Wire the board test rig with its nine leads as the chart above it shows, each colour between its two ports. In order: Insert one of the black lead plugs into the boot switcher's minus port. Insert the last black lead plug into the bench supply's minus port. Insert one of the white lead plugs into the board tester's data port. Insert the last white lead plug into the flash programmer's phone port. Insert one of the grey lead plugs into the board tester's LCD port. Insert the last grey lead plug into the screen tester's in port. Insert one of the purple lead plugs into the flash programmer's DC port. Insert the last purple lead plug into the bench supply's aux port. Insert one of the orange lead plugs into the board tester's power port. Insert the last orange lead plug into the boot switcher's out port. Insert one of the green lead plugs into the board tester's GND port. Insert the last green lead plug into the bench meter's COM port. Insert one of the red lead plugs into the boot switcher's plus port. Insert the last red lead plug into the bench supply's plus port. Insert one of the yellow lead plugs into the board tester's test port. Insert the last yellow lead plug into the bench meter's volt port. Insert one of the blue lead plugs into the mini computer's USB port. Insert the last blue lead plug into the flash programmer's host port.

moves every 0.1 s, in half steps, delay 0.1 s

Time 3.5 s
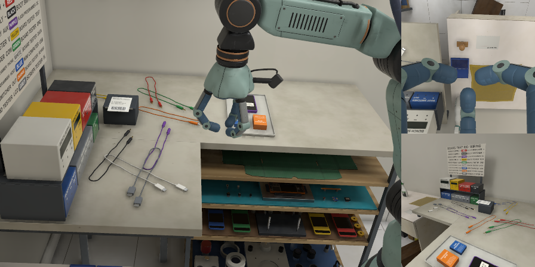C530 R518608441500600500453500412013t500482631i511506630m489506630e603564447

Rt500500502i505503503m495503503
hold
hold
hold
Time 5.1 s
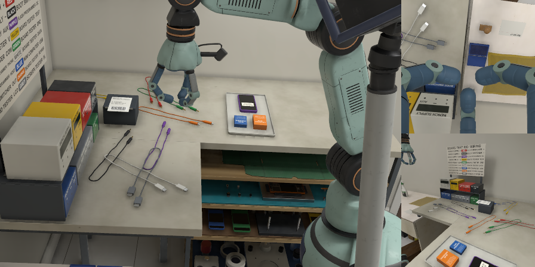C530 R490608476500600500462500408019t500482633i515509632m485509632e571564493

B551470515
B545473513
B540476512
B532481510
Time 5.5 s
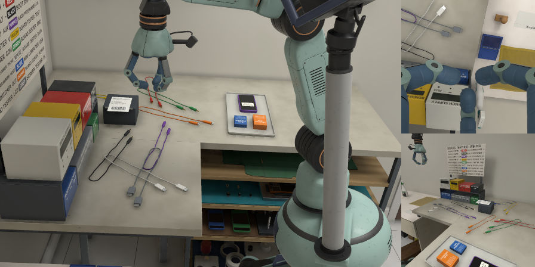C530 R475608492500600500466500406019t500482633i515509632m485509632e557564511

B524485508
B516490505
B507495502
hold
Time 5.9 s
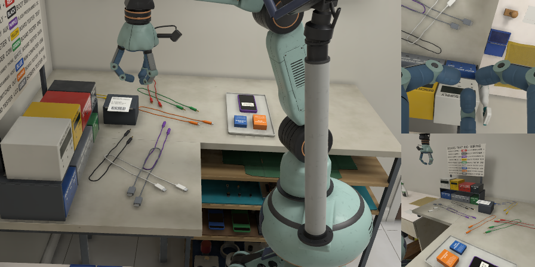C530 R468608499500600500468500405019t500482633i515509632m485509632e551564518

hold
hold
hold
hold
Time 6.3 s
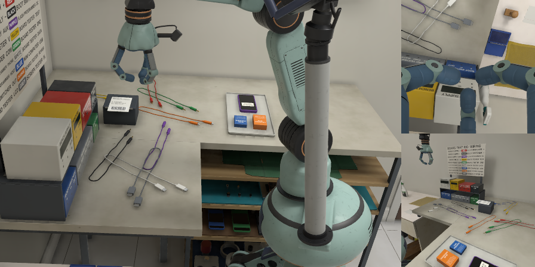C530 R469608498500600500468500405019t500482633i515509632m485509632e551564518

R500506500e500506500
R500520500e500520500
R500536500e499534501
R500546500e501540501
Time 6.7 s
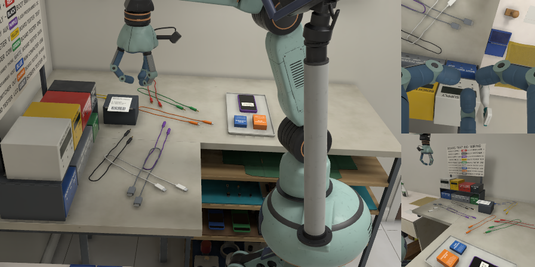C530 R468611498500600500468500405019t500482633i515509632m485509632e551568518

R500552500e500540503
R500550500e500540503
R500544500e499540501
R500540500e497540503
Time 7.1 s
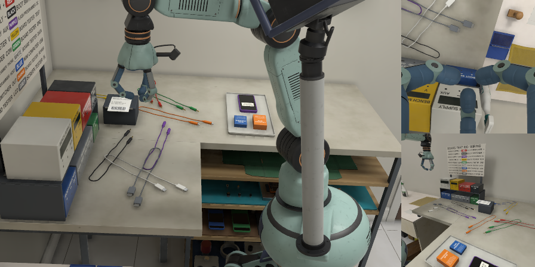C530 R468622498500600500468500405019t500482633i515509632m485509632e551577518

R499542501e497542503
R500540500e497544506
R500528500e496544504
R503512500e497528503
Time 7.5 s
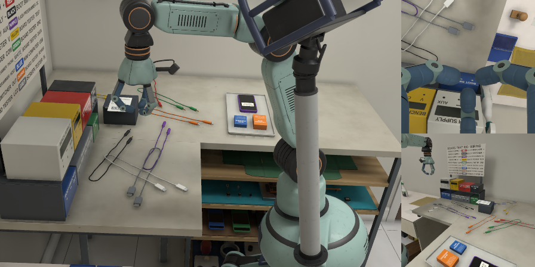C530 R468631498500600500468500405019t500482633i515509632m485509632e551587519

hold
hold
hold
hold
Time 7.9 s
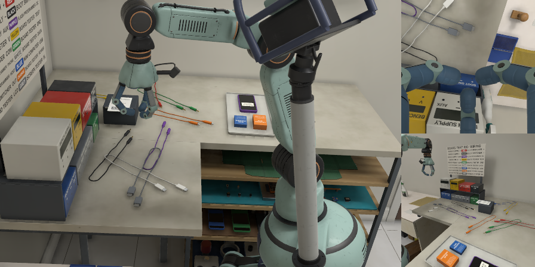C530 R469631498500600500468500405019t500482633i515509632m485509632e551588520

hold
E512498
E536493
E560488
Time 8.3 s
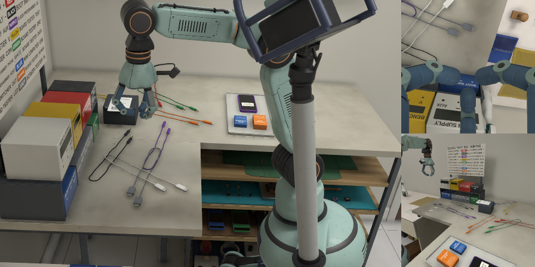C530 R469632498500600500468500405019t500482633i515509632m485509632e551588520

E569487
E556489
hold
hold
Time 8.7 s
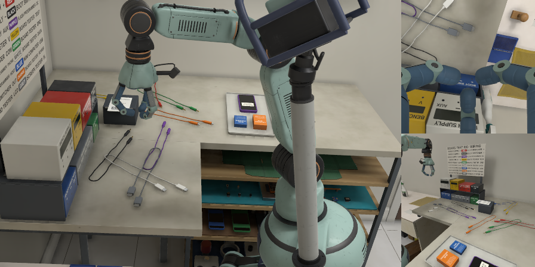C530 R469632498500600500468500405019t500482633i515509632m485509632e551588520

hold
hold
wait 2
R499502503
R494514519502500499500
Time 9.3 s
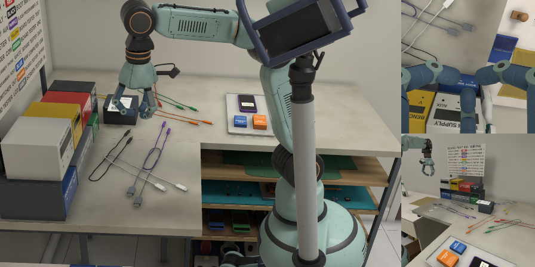C530 R469632498500600500468500405019t500482633i515509632m485509632e551588520

R487528538506500499500
R481544561510498497500
R477556579514498497500
R472562588518498496500
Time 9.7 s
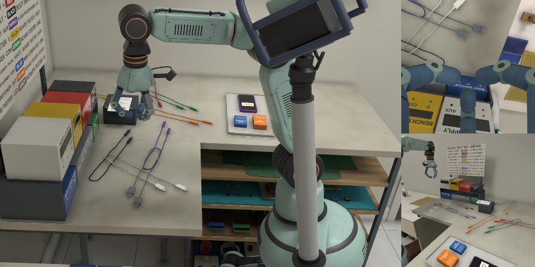C530 R466639509502600506469506405019t500482633i515509632m485509632e549589521

R471564590521498494500
R471564590524498495500
R473566589524496495500
R471566590524496495500
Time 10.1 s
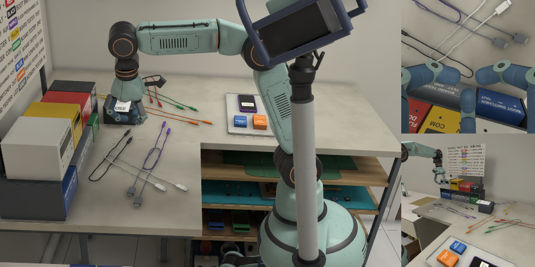C530 R460653529506598521471522407019t500482633i515509632m485509632e542592522

R471566590526498494500
R472566592526498494500
R470566593524496495500
R471566590522496496500
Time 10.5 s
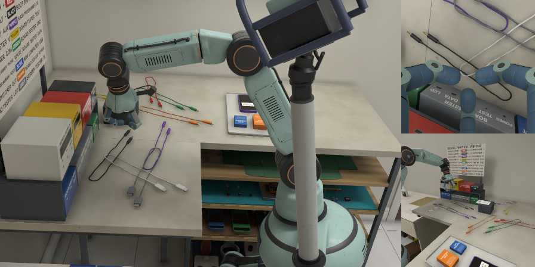C530 R454668550511592538475539412019t500482633i515509632m485509632e532598525

R472566588521498496500
R476562577518498496500
R479558562514498497500
R488552535509498500500
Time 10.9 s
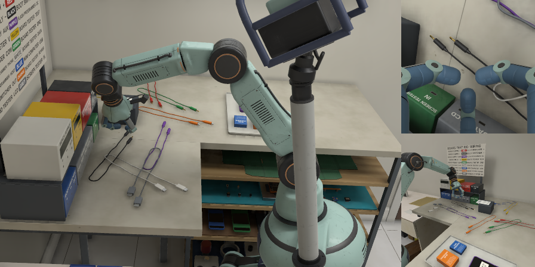C530 R449682568514586550478552417019t500482633i515509632m485509632e522605528

R496542511504500500500
R500522500
hold
R500500500
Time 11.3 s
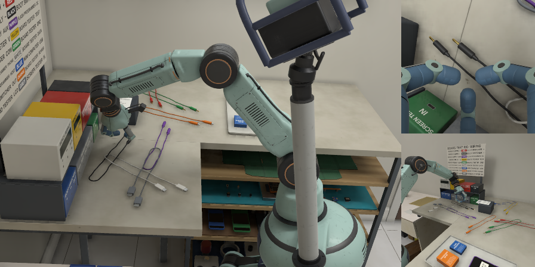C530 R448689571514584552479554419019t500482633i515509632m485509632e520607529

hold
R499502503
R504518512
R509534522
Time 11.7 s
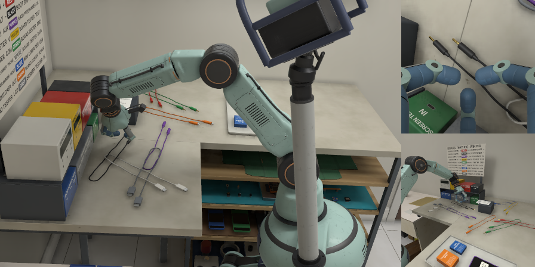C530 R448690572514584552478554419019t500482633i515509632m485509632e520607529

R512542528502502499500
R509542527
R507536519
R504530509
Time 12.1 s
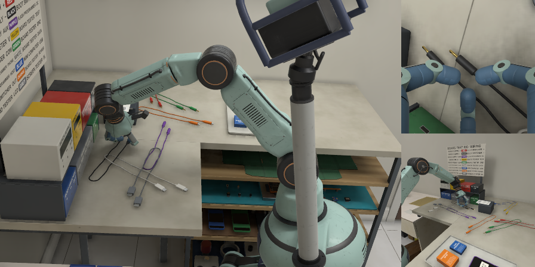C530 R450699578515584553478555419019t500482633i515509632m485509632e518609531

R503524505
R500522504
R501514502
hold
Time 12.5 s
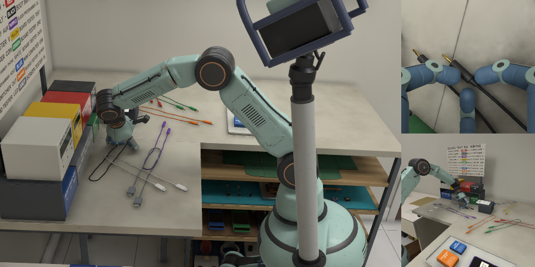C530 R450702578514584552478554419018t500482633i515507632m485507631e517610532

Ri500503501m499503502
hold
Rt500505500i496500502m503500502
R500512504i496500501
R500514504t500505500i496499501m504499501
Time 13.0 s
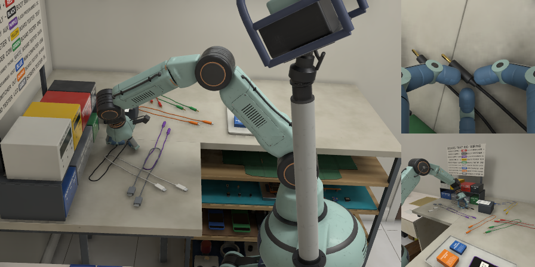C530 R450702578514584552478554419016t500485633i515506633m485507632e518610532

Rt500499500i495499500m505499500
Rt500499500i495499500m505499500
Ri497500500m505499500
Ri500502500m505499500
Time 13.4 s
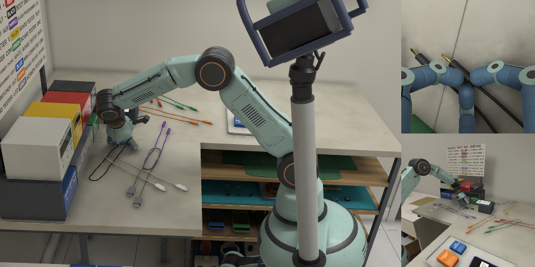C530 R450703578514584552478554419009t500485632i511504633m490504632e517610532

Rm505499500
Rt500503499i494499497m505500497
hold
Rm504500496
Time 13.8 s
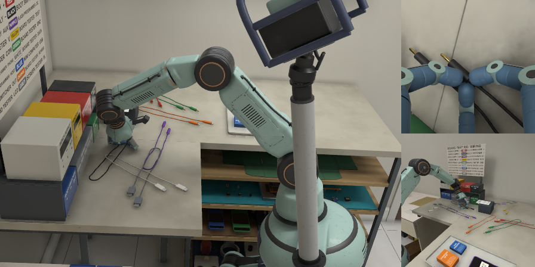C530 R450703578514584552478554419008t500485632i511504632m491503632e517611532

R502506504t500503499
R502498504m505500498
R502490504500500500500
R503480501t500502499i493498496m506498497
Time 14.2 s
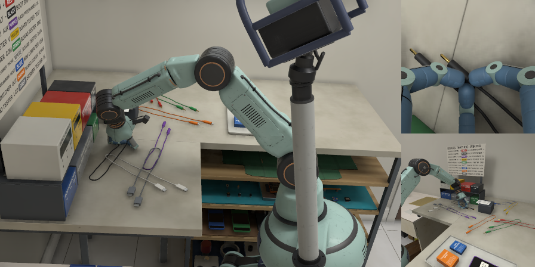C530 R450702578515584552478554419006t500488631i510504632m491504632e518610532

R500468500t500503499i493498496m507497496
R500462500i492497495
R500462500t500503499i491497495m508497495
R500466500i491497494m509496494
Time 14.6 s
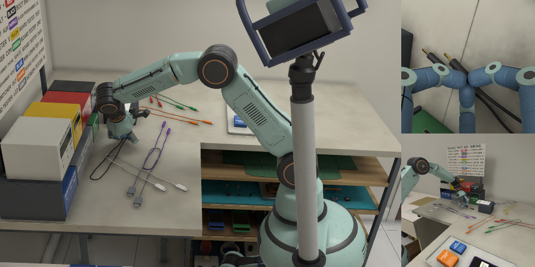C530 R450695578514584552478554419004t500490630i510503633m492503632e520608532

R500480500t500503498i490496493m510496493
R500494500t500504498i488496492m511495492
Rt500504498i488496492m512495492
Ri487496491m513495491
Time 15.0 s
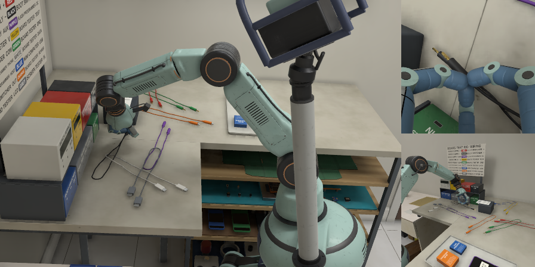C530 R450692578515584552478554419002t500491629i509502632m492502632e521607531

R500496500t500505497i486495490m514495490
R500478496497496499500t500506497m514494489
R502462486495488498500
R505472453492474497500i485495489
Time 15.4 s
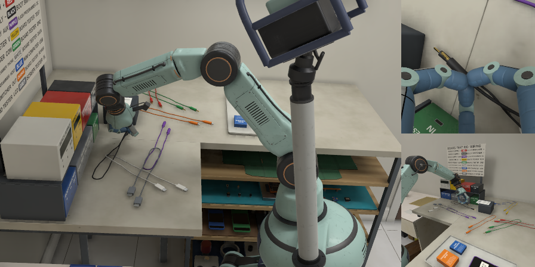C530 R450688578514585552480553418001t500492630i509502633m492502633e523605531

R506492419487458497500
R508504404486448498500i485494489m515494489
R507506403486442498500
R508506404488436499500
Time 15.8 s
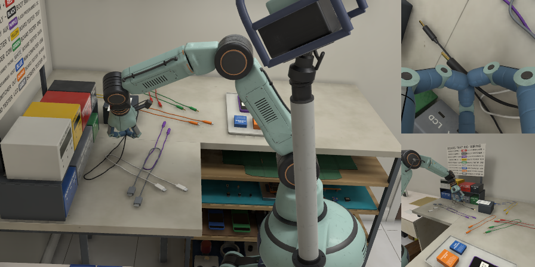C530 R451687560499589546510546412001t500492630i509502633m492502633e534597525

R509508402491432500500t500506496
R509508402495428503500
R508508404498428505500
R509506406504430507500
